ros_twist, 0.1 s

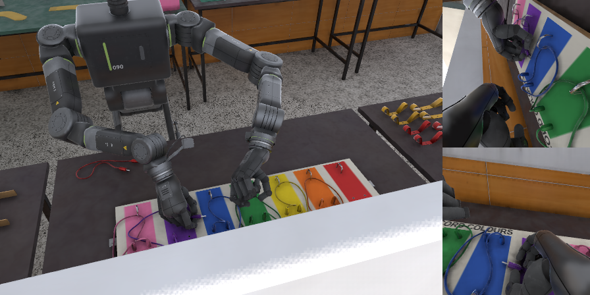R 687 109 22, 10 49 -87, 98 -20 0, 8, tips 17 31 106, 18 64 107, 6 43 73, -10 40 65, -21 39 59. L 737 255 86, 69 15 -70, -21 98 0, 14, tips 18 -27 107, 17 -67 108, 7 -43 74, -10 -40 66, -22 -39 60. Base. Camera 1253 37 748, -74 19 -65, 26 97 -1

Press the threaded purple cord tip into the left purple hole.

right_twist: {linear: {x: 0.000, y: 0.000, z: 0.000}, angular: {x: 0.00, y: 0.00, z: 0.00}}
right_gripper: {position: 0.008}
right_thumb: {thumb_x: 0.000, thumb_y: -0.013, thumb_z: 0.008}
right_index: {index_x: 0.001, index_y: 0.023, index_z: 0.009}
right_middle: {middle_x: 0.000, middle_y: -0.001, middle_z: 0.014}
right_ring: {ring_x: 0.000, ring_y: 0.000, ring_z: 0.014}
right_little: {little_x: -0.010, little_y: 0.000, little_z: 0.000}
left_twist: {linear: {x: 0.000, y: 0.000, z: 0.000}, angular: {x: 0.00, y: 0.00, z: 0.00}}
left_gripper: {position: 0.013}
left_thumb: {thumb_x: 0.000, thumb_y: 0.000, thumb_z: 0.000}
left_index: {index_x: 0.000, index_y: 0.000, index_z: 0.000}
left_middle: {middle_x: 0.000, middle_y: 0.000, middle_z: 0.000}
left_ring: {ring_x: 0.000, ring_y: 0.000, ring_z: 0.000}
left_little: {little_x: 0.000, little_y: 0.000, little_z: 0.000}
cmd_vel: {linear: {x: 0.000, y: 0.000}, angular: {z: 0.00}}
